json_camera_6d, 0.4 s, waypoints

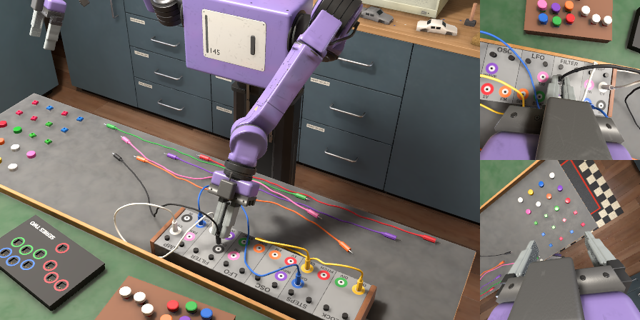R -554 -341 1594, -34 87 36, -60 -49 63, 94. L -40 153 1232, -28 95 11, -87 -30 39, 10. Base. Camera 972, 0 -79 -62
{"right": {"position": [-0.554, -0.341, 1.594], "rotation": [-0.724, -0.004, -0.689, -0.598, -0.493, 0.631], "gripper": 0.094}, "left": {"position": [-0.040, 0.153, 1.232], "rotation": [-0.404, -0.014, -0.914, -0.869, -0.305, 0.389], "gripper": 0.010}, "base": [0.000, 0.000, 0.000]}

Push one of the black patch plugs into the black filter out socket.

{"right": {"position": [-0.554, -0.341, 1.595], "rotation": [-0.725, -0.004, -0.689, -0.598, -0.493, 0.632], "gripper": 0.094}, "left": {"position": [-0.041, 0.155, 1.234], "rotation": [-0.407, -0.014, -0.913, -0.868, -0.305, 0.391], "gripper": 0.000}, "base": [0.000, 0.000, 0.000]}
